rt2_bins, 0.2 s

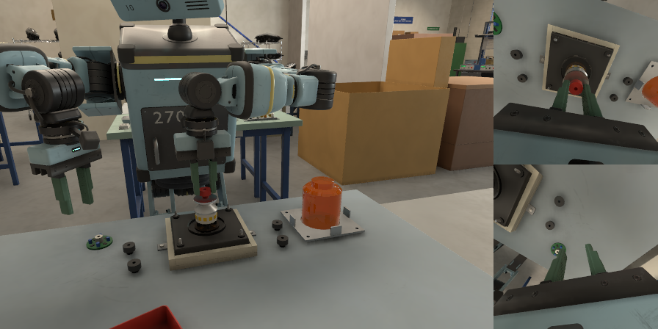R 493 -252 145, 0 1 -100, 79 -62 -1, 37. L 463 -6 132, 0 0 -100, -1 100 0, 24. Base. Camera 1128 -97 404, -91 26 -31, 28 96 -1

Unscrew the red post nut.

0 128 128 128 128 128 128 170 128 128 128 128 130 215 254 128 128 128
